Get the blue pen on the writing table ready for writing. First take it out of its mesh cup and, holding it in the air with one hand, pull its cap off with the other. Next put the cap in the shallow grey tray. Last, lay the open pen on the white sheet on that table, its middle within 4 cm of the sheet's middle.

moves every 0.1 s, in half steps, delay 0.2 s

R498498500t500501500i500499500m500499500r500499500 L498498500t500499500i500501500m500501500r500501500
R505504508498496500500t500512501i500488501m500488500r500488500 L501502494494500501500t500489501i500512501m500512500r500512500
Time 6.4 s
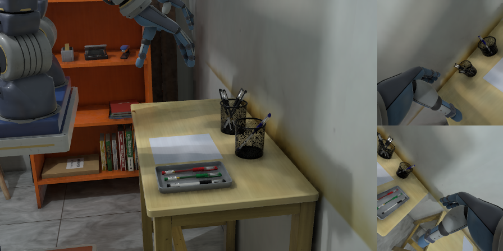C521 R489553478500600500599500516080t513490603i518589604m503590605r489590602e409470519 L491557613500600500401500484081t513510603i518411604m503411605r489410602e395469599

R514512521496492500500t500511501i500486501 L509508485488500501500i500514501
R530522541494484501500t500514501i500487501m500488500r500489500 L515518474476502504500t500486501i500513501m500512500r500512500
R544532562490478501500t500512500i500489500m500488500r500489500 L523526468464502504500t500488500i500511500m500512500r500512500
R554540579486472499500t500512500i500489500m500488500r500488500 L527528465454500503500t500488500i500511500m500512500r500512500
R558542593484468498500t500511500i500490500m500488500r500488500 L527528467448498501500t500489500i500510500m500512500r500512500
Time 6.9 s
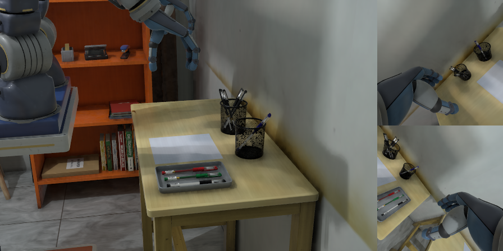C521 R492556482499600497597501523063t513501605i518575606m503578605r489578602e411471519 L493559609498600491401497484063t513499605i518425606m503422605r489422602e399470600

R558542601481464496500t500511500i500489500m500488500r500488500 L525528469444498500500t500489500i500511500m500512500r500512500e556520553
R559540605479464494500t500509500i500494500m500495500r500495500 L522530476443496498500t500491500i500506500m500505500r500505500
R557540607477464490500t500503500i500495500m500495500r500494500 L520528480443494496500t500497500i500505500m500505500r500505500
R555538609477464488500m500499500 L520526480443494496500t500497500m500503500
R553538609477464486500t500504499i500495499m500497499 L518526482443494494500t500496499i500505499m500503499
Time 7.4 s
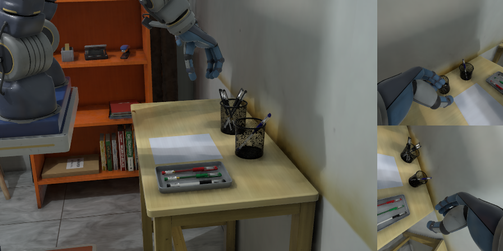C521 R508567506504598482587505550029t513518605i518560606m503561605r490561602e422473519 L500567600497585447402488487030t513482605i518440606m503440605r489439602e413474610

R553538607476464484500t500502500i500499500m500498500 L518528484445492493500t500498500i500501500m500501500
R553542605476466482500t500506499i500497499m500498500 L517530484445492493500
R555546603476464478500t500500501i500502500 L517530484445490493500i500498500
R558550599475464476500t500499500 L516530482445490493500
R561558588475466472500t500498500 L516532480445490492500
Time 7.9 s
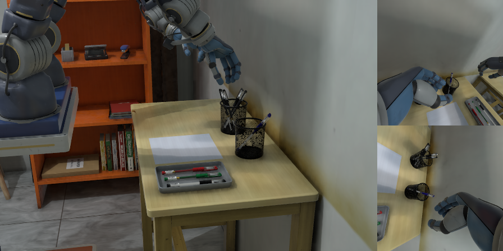C521 R524578534525590465567510574022t513522604i518556605m503558605r490558602e437479522 L505573594504548412402486488024t513479605i518443606m503442605r490442602e428486627

R564566574475470470500 L518532478447488491500
R563574550479474470500 L520532476449486491500
R555568527485478471500 L518528476457488492500
R541554508490486479500 L512522483469490495500
R524532498495494486500e536546478 L505512487481494496500
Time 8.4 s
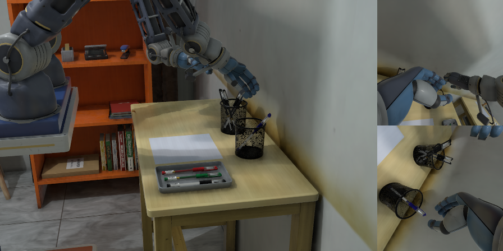C521 R542595555556572458546515587024t513521604i518558605m503557605r490558602e459495523 L511581588516500401402486484025t513479605i518442605m503442605r490442602e444508643

Re517524484 L501504494
R502502496500498498500
L498498500
hold
hold
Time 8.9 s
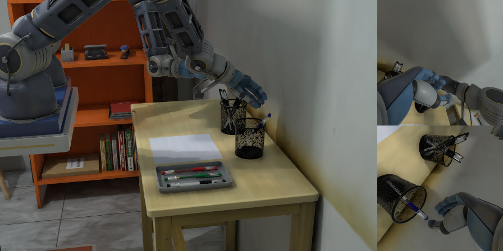C521 R549603556566563459541514590024t513521604i518558605m503557605r490558602e468505518 L513583585520484403403487481025t513479605i518442605m503442605r490442602e449518647

hold
R496496498 L496496498
hold
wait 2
R506510495
R513522489502500498500
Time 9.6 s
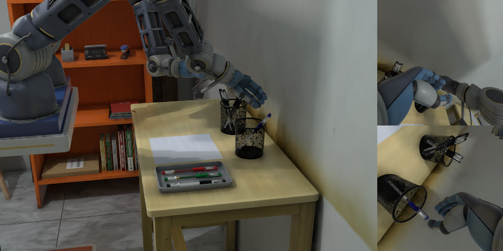C521 R548602556566563460541514590024t513521604i518558605m503557605r490558602e468505518 L513583585520485403403487482025t513479605i518442605m503442605r490442602e449518646

R520530484
R521530486
R517524488
R509514491
R504504496
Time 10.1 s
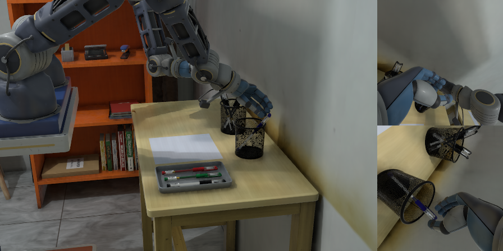C521 R552608554567563460541513590024t513521604i518558605m503557605r490558602e472511515 L513583585520485403403487482025t513479605i518442605m503442605r490442602e449518646

hold
R498498500
hold
Rt500505500i500495500m500495500r500494500
hold
Ri500495500m500495500r500494500
Rt500504500i500495500m500495500r500494500
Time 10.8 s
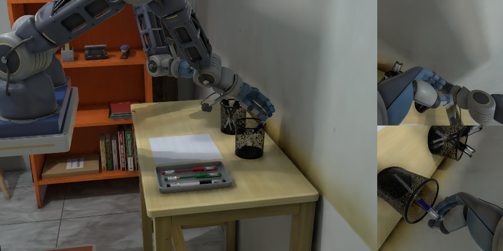C521 R554610552567563460541513590022t513522604i518557605m503556605r489557602e473513514 L513583585520485403403487482025t513479605i518442605m503442605r490442602e449518646

Rt500504500i500495500m500495500r500494500
Rt500504500i500495500m500495500r500494500
Rt500499500i500494500m500494500r500494500
Rt500504499i500498499m500499499r500497500
Rt501510497i500496498m500499498
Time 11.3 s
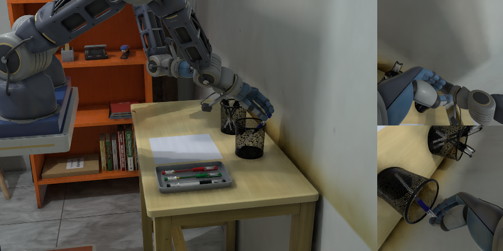C521 R554610553567563460541513590009t513527605i518549606m503548606r489546603e473513514 L513583585520485403403487482025t513479605i518442605m503442605r490442602e449518646

Rt501515495i499495497m500499498
Rt501511496
Rt500505499i500497499r500499500
Rt500499501i500499500m500500501
Rt500497503i501499502m500498502
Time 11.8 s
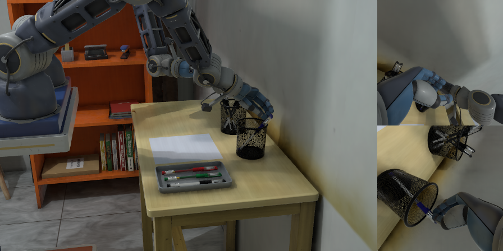C521 R554610553567563460541513590000t513537602i517545604m503545604r489544603e473513514 L513583585520485403403487482025t513479605i518442605m503442605r490442602e449518646

Rt500499502m500497501r500499499
Rt500501501i500496500m500496500
Rt500501500m500499500
Rt501507498i499494498m500498499
Rr500499500
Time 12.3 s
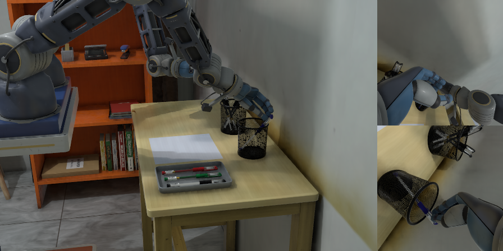C521 R554610553567563460541513590000t513534604i518544606m503543605r489542602e473513514 L513583585520485403403487482025t513479605i518442605m503442605r490442602e449518646

Ri500495498m500498499r500496500
hold
Rt501506498i500495498r500501500
hold
hold
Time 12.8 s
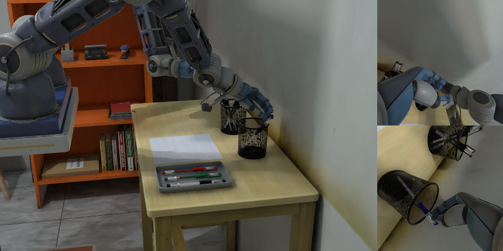C521 R554610553567563460541513590000t512535604i518542605m503542605r489539602e473513514 L513583585520485403403487482025t513479605i518442605m503442605r490442602e449518646

hold
Rt501504498i499497499m501500500r500502501
R496496500t501497500i500504501m500507501r500508501
Rt500488500i500513501m500513501r500514501
Rt500486501i501514500m500514500r500511500
Ri500512500m500510500r500507499
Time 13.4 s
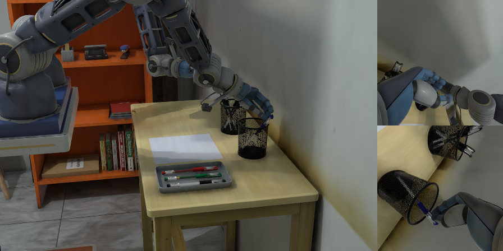C521 R554610553567563460541513590000t513535604i518543606m504543605r489544602e473513514 L513583585520485403403487482025t513479605i518442605m503442605r490442602e449518646

Rt500494500i499506499r500505499
hold
hold
hold
hold
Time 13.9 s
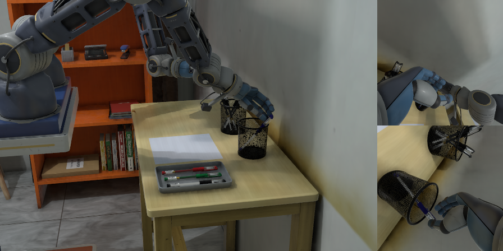C521 R554610553567563460541513590023t513522605i518558606m504557605r489557602e473513515 L513583585520485403403487482025t513479605i518442605m503442605r490442602e449518646

R502498496504502496500
R503498492509504493500
R505498487512506495500
R507500487512506495500
R507500491
R503502494
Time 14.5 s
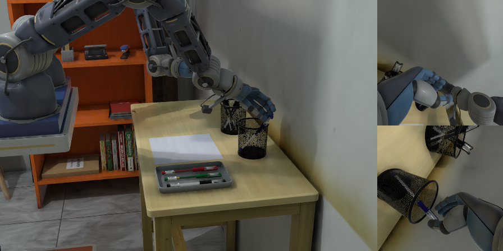C521 R554610551568563461544507589024t513521604i517558605m504557605r489558602e473515511 L513583585520485403403487482025t513479605i518442605m503442605r490442602e449518646

hold
R500500498
hold
R498498500
hold
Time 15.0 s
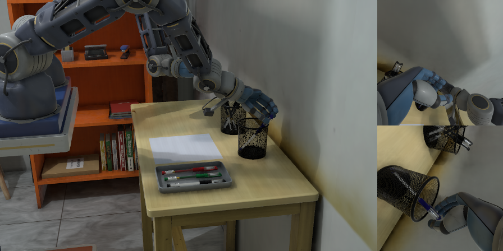C521 R556611550568563462546504589024t513521604i517558605m504557605r489558602e473517508 L513583585520485403403487482025t513479605i518442605m503442605r490442602e449518646

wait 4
Rt500505500i500495500m500495500r500496500
hold
Rt500505500i500495500m500494500r500496500
Rt500504500i500495500m500494500r500496500
Rt500504500i500495500m500494500r500496500
Rt500504500i500495500m500494500r500496500
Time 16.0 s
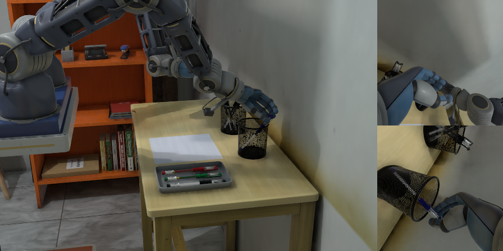C521 R556611550568563462545504589015t513526604i517553605m504553606r489555602e473517508 L513583585520485403403487482025t513479605i518442605m503442605r490442602e449518646

Rt499500500i500495500r500496500
Rt500499500i500494500m500500499r500496500
Rt500505499i500498499m500498499r500492500
Rt501512497i500497498m500497499r500493500
Rt502518494i500495497m500495498
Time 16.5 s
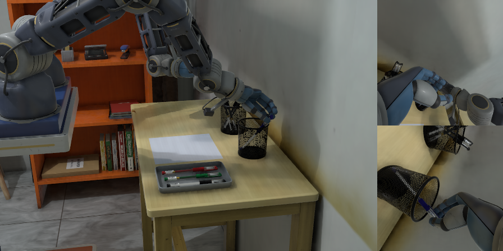C521 R556611550568563462545504589008t513527605i517548606m503547606r489549602e473517508 L513583585520485403403487482025t513479605i518442605m503442605r490442602e449518646

Ri500493497
Ri499492497m500493497r500498500
Rt501513496
hold
Ri500492497
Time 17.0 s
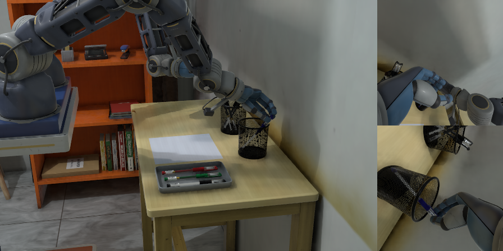C521 R556611550568563462546504589004t513531604i518547605m503547606r489542602e473517508 L513583585520485403403487482025t513479605i518442605m503442605r490442602e449518646

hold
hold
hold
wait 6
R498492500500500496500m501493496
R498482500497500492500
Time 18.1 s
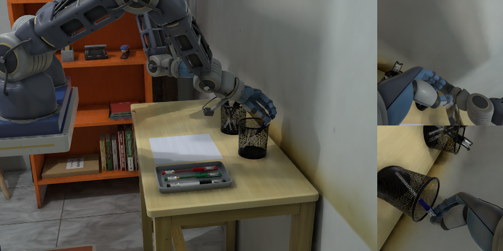C521 R556611550568563462545504589004t513530604i517547605m503547606r489540602e473517508 L513583585520485403403487482025t513479605i518442605m503442605r490442602e449518646

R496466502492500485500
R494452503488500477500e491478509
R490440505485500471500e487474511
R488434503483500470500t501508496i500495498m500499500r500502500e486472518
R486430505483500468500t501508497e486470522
